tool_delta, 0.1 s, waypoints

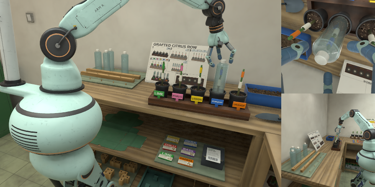R 397 215 942, 34 94 10, -70 18 69, 74, tips 0 -45 146, 39 22 146, -39 22 146. Base. Camera 474, 1 39 92, 100 -2 0

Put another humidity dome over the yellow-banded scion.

R488553440497500491501t500500500i500500500m500500500 B500500500
